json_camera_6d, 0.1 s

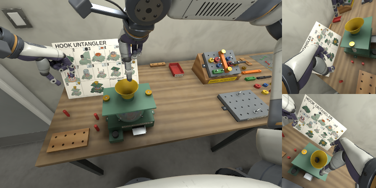R -49 -90 376, -9 72 69, -25 -69 68, 72, tips 15 -12 123, 15 106 124, 6 44 74, -10 40 66, -21 39 60. L -272 -58 405, 0 66 75, -58 61 -54, 22, tips 15 -21 124, 15 -72 125, 6 -43 75, -10 -40 66, -22 -39 60. Base. Head -10 49. Camera 523, 0 -66 -75
{"right": {"position": [-0.049, -0.090, 0.376], "rotation": [-0.965, 0.112, -0.237, -0.248, -0.687, 0.684], "gripper": 0.072, "thumb": [0.015, -0.012, 0.123], "index": [0.015, 0.106, 0.124], "middle": [0.006, 0.044, 0.074], "ring": [-0.010, 0.040, 0.066], "little": [-0.021, 0.039, 0.060]}, "left": {"position": [-0.272, -0.058, 0.405], "rotation": [0.815, 0.434, -0.384, -0.580, 0.609, -0.542], "gripper": 0.022, "thumb": [0.015, -0.021, 0.124], "index": [0.015, -0.072, 0.125], "middle": [0.006, -0.043, 0.075], "ring": [-0.010, -0.040, 0.066], "little": [-0.022, -0.039, 0.060]}, "base": [0.000, 0.000, 0.000], "head": [-0.183, 0.849]}

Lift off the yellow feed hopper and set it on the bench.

{"right": {"position": [-0.053, -0.081, 0.380], "rotation": [-0.979, 0.128, -0.162, -0.204, -0.717, 0.667], "gripper": 0.072, "thumb": [0.015, -0.012, 0.123], "index": [0.015, 0.106, 0.124], "middle": [0.006, 0.044, 0.074], "ring": [-0.010, 0.040, 0.067], "little": [-0.021, 0.039, 0.060]}, "left": {"position": [-0.272, -0.058, 0.405], "rotation": [0.815, 0.434, -0.384, -0.580, 0.609, -0.541], "gripper": 0.022, "thumb": [0.015, -0.021, 0.125], "index": [0.015, -0.073, 0.125], "middle": [0.006, -0.043, 0.075], "ring": [-0.010, -0.040, 0.066], "little": [-0.021, -0.039, 0.060]}, "base": [0.000, 0.000, 0.000], "head": [-0.185, 0.849]}
